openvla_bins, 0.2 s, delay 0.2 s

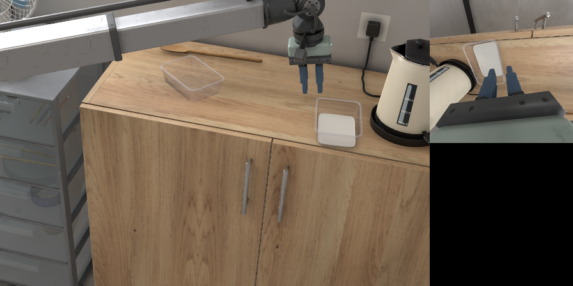R 231 -134 1679, 14 81 57, -98 3 20, 24. Camera 1017, 4 -80 -60

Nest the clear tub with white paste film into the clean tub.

129 130 130 128 128 128 65
